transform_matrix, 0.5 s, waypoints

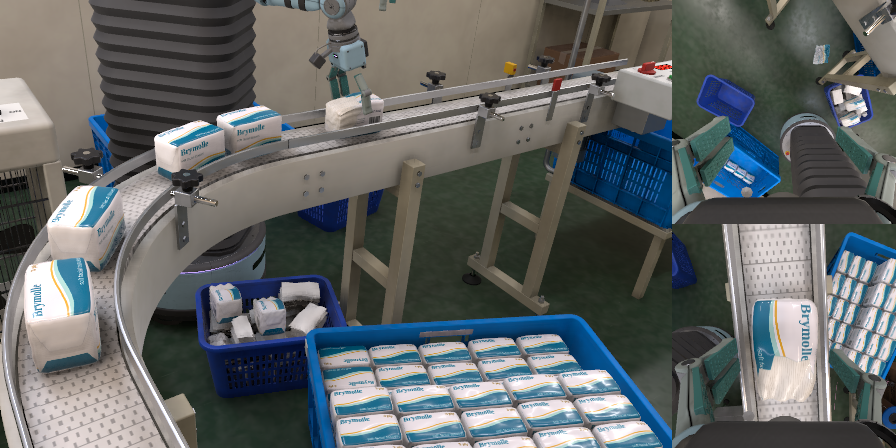R 558 -307 842, 19 16 -97, 65 -76 0, 108. L 552 212 961, 0 0 -100, 0 -100 0, 120. Camera 750 -1634 1304, -14 85 -50, 98 19 7
right matrix: 0.736 0.650 0.190 0.558 0.630 -0.760 0.159 -0.307 0.248 0.003 -0.969 0.842; gripper: 0.108
left matrix: 1.000 0.001 0.000 0.552 0.001 -1.000 0.000 0.212 0.000 0.000 -1.000 0.961; gripper: 0.120

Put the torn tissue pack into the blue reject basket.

right matrix: 0.735 0.648 0.202 0.559 0.629 -0.762 0.154 -0.308 0.253 0.014 -0.967 0.832
